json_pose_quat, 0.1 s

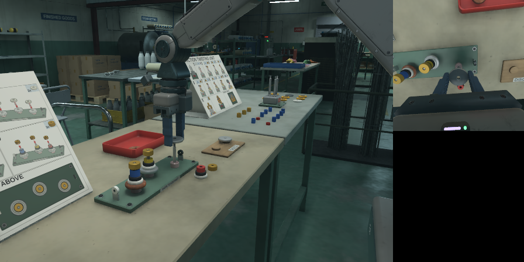R 628 -107 90, 0 1 -100, -2 -100 -1, 45. Base. Camera 232 543 326, 44 -86 -27, -89 -46 0
{"arm": {"position": [0.628, -0.107, 0.090], "rotation": [0.003, -1.000, 0.011, 0.002], "gripper": 0.045}, "base": [0.000, 0.000, 0.000]}

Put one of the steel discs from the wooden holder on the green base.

{"arm": {"position": [0.628, -0.107, 0.089], "gripper": 0.035}}
